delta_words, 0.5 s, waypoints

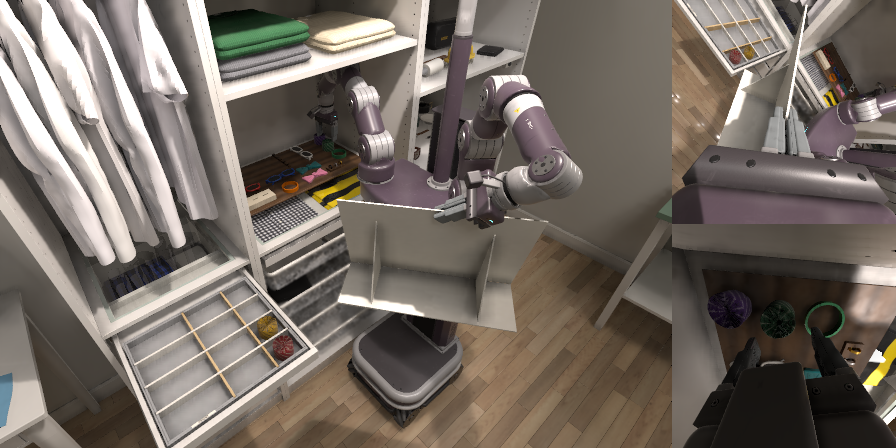R -70 807 1648, -2 100 5, 81 5 -59, 74. L 202 496 637, -63 65 41, 17 -40 90, 7. Base. Camera 959, -2 63 78, 100 4 0

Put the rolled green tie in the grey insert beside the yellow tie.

R right 2 up 3 near 5 tipaway 0 L right 3 down 1 near 6 tipaway 0 close 7 B496483500
